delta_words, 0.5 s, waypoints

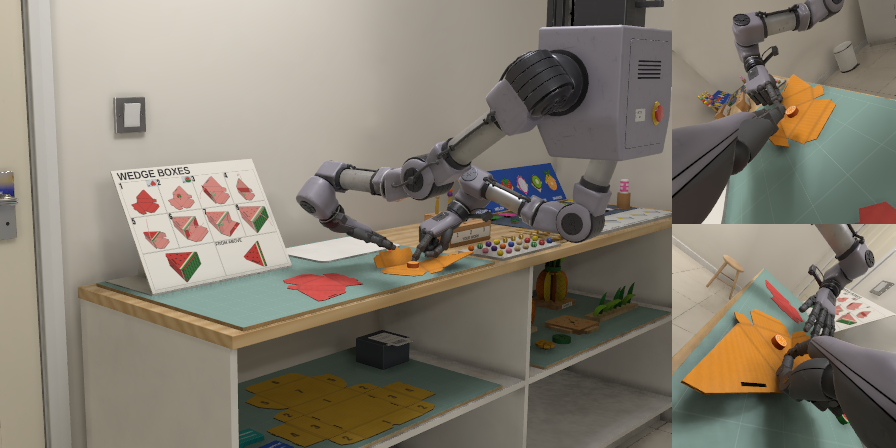R 251 488 2289, -19 98 1, -87 -16 -47, 0, tips 33 78 94, 27 112 121, 5 40 64, -11 37 59, -27 36 54. L 63 470 2174, 11 99 7, -78 13 -61, 29, tips 56 -104 74, 30 -143 97, 5 -153 103, -20 -145 97, -44 -122 85. Base. Camera 1297, 0 17 99, 100 0 0

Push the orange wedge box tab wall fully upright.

R right 1 down 5 near 1 tipaway 1 tipright 1t500500501i499494502m500500500r500500500l500500500 L right 4 down 26 near 8 cw 6 tipleft 3 close 1t500500500i500500500m500499498r500501500l500499499 B500500500
